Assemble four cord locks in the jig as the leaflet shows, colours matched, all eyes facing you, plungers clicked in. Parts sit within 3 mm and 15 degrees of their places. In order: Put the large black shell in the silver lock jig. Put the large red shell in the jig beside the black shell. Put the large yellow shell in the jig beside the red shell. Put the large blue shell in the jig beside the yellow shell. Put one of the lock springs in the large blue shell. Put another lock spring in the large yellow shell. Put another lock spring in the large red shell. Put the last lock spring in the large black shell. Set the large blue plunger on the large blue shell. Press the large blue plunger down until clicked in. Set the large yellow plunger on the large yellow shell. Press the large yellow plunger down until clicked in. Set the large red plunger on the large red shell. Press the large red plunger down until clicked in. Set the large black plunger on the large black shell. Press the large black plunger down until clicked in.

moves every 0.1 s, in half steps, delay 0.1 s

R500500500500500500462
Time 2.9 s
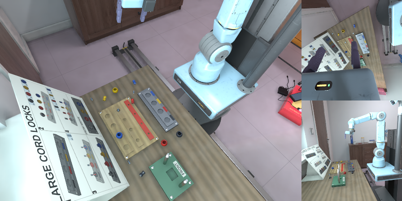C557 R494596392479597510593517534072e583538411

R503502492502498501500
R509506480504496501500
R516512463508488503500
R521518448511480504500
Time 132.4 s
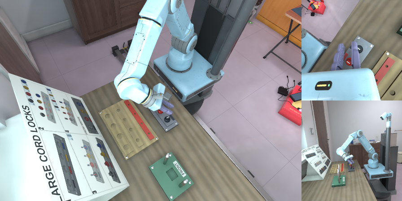C557 R527655333578559480475500403018e517581403

R563496549500532500540
R573506556500536500540
R573514556502534501500
R571518556502528501500
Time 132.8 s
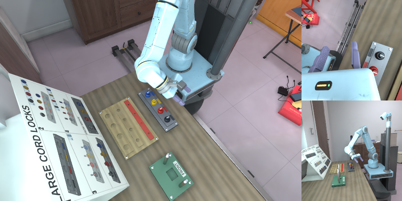C557 R541655343571559461452500412066e530571416

R561518548500522500500
R546514538500514500500
R531508526
R514504514502502501500
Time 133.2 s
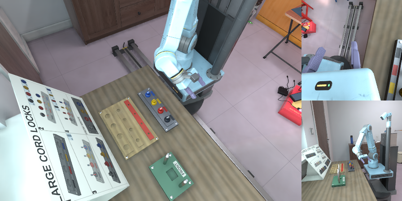C557 R553658352565559452440500420072e540566427

R505502504
hold
hold
hold
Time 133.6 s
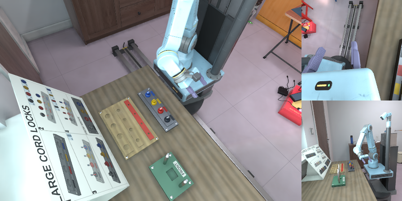C557 R554658353564560452439500420072e541565428

hold
hold
hold
hold
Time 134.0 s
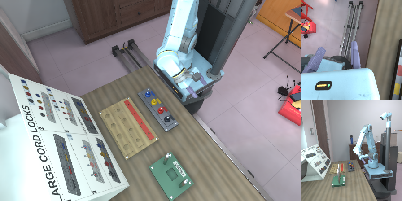C557 R554658353564560452440500420072e541565428

hold
hold
hold
hold
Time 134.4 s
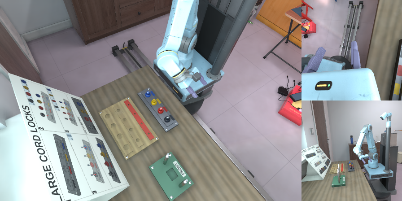C557 R554658353564560452440500420072e541565428

done
